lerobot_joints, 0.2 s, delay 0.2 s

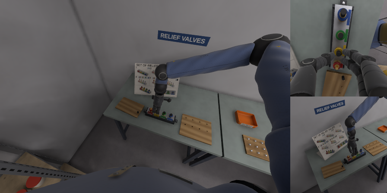R joints 91 24 -113 114 -69 -9 10, 614 -33 94, 1 0 -100, -98 19 -1, 18, tips 0 -22 177, 15 20 179, -15 18 178. Torso joints 861. Base. Camera 134 4 822, 63 8 -77, 12 -99 0
{"j1.pos": 91.0, "j2.pos": 23.6, "j3.pos": -112.9, "j4.pos": 114.4, "j5.pos": -68.9, "j6.pos": -8.9, "j7.pos": 10.3, "grip.pos": 12, "thumb_x.pos": 0.0, "thumb_y.pos": -21.9, "thumb_z.pos": 177.0, "index_x.pos": 15.2, "index_y.pos": 20.2, "index_z.pos": 178.9, "middle_x.pos": -15.2, "middle_y.pos": 17.7, "middle_z.pos": 178.0, "t1.pos": 861.1, "forward.pos": 0.0, "left.pos": 0.0, "turn_left.pos": 0.0}

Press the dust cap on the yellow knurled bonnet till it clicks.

{"j1.pos": 91.4, "j2.pos": 23.7, "j3.pos": -112.7, "j4.pos": 114.7, "j5.pos": -69.2, "j6.pos": -8.5, "j7.pos": 10.5, "grip.pos": 12, "thumb_x.pos": 0.0, "thumb_y.pos": -21.5, "thumb_z.pos": 177.0, "index_x.pos": 15.2, "index_y.pos": 19.6, "index_z.pos": 177.9, "middle_x.pos": -15.2, "middle_y.pos": 19.0, "middle_z.pos": 178.4, "t1.pos": 861.2, "forward.pos": 0.0, "left.pos": 0.0, "turn_left.pos": 0.0}
